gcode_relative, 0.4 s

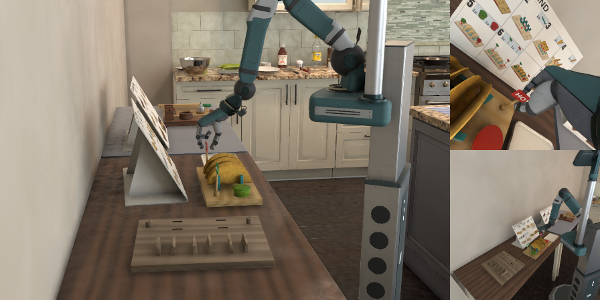R 496 201 112, 11 -1 -99, 89 45 9, 10, tips 15 29 124, 15 64 125, 7 43 74. Base. Camera -353 1971 597, 39 -89 -25, -92 -40 -1

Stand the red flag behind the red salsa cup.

G91 G1 X-19.5 Y-8.4 Z53.3 A0.0 B0.0 C0.0 S32.1
M100 (thumb) 0.0 -15.1 0.0
M100 (index) 0.5 14.5 0.1
